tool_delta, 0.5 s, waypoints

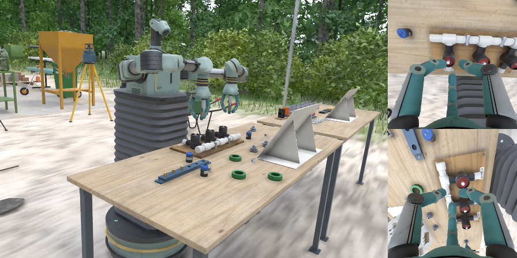R 48 297 1467, 0 100 -1, -22 1 97, 29, tips 0 -22 146, 20 11 146, -19 11 146. L 213 297 1671, 0 100 -1, -9 -1 -100, 29, tips 0 22 146, 19 -11 146, -20 -11 146. Base. Camera 484, 1 24 97, 100 -6 0

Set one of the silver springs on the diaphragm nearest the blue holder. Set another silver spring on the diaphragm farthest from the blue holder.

R496495504499501500501t500500500i500499500m500500500 L505504503501499500501i500500500m500500500 B501500500
